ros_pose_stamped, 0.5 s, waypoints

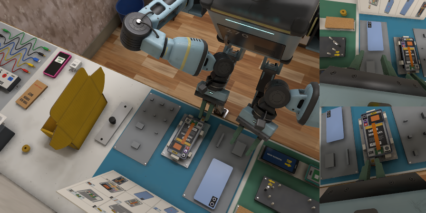R 439 -29 894, 61 0 -80, 1 -100 0, 15. L 515 138 960, 62 -15 -77, -23 -97 0, 50. Base. Camera 882 154 1836, -37 -33 -87, -50 86 -11
right_pose: {position: {x: 0.4385, y: -0.0289, z: 0.8939}, orientation: {x: -0.948, y: -0.004, z: -0.319, w: 0.000}}
right_gripper: {position: 0.0152}
left_pose: {position: {x: 0.5154, y: 0.1377, z: 0.9604}, orientation: {x: 0.934, y: -0.107, z: 0.338, w: 0.040}}
left_gripper: {position: 0.0496}
base: {forward: 0.0000, left: 0.0000, turn_left: 0.000}

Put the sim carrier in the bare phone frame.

right_pose: {position: {x: 0.4424, y: -0.0282, z: 0.8942}, orientation: {x: -0.948, y: -0.008, z: -0.319, w: 0.002}}
right_gripper: {position: 0.0133}
left_pose: {position: {x: 0.5151, y: 0.1379, z: 0.9602}, orientation: {x: 0.934, y: -0.107, z: 0.338, w: 0.040}}
base: {forward: -0.0001, left: -0.0001, turn_left: 0.000}
